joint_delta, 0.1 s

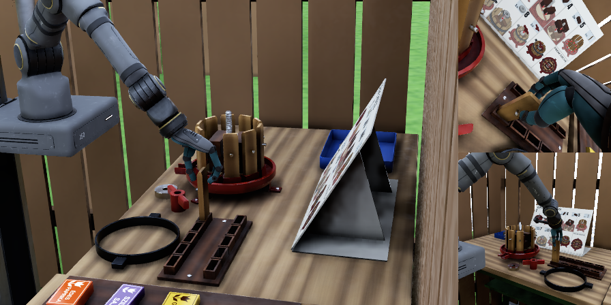R joints 41 42 14 95 41 15 -70, 546 -203 121, 0 0 -100, 100 0 0, 27, tips 13 19 104, 20 59 105, 6 59 105. Torso joints 576. Base. Camera 984 -1471 670, -27 90 -35, 96 27 -4

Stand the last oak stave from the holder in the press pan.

R500500500500500500500491t500504500i500494500m500495500 B500500500
